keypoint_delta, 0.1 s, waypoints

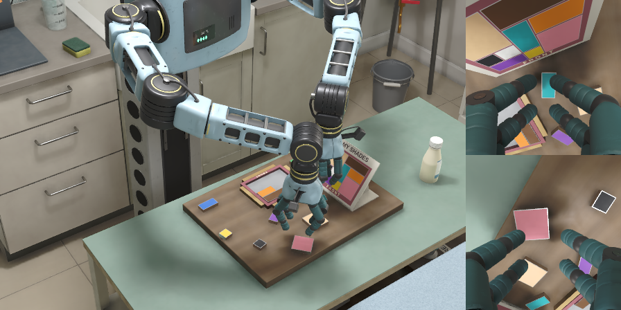R 153 1077 1171, 0 100 2, -95 -1 31, 36, tips 19 -26 131, 19 26 131, -19 26 131, -19 -25 131. L 219 1066 1316, 0 100 0, 25 0 -97, 12, tips 19 14 131, 19 -14 131, -19 -14 131, -19 15 131. Base. Camera 1154, 0 61 80, 100 0 0

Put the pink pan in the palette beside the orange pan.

R508512481505500500495500496t500500500i500500500m500500500r500500500 L491522488497500504499500496t500500500i500500500m500500500r500500500 B500500500
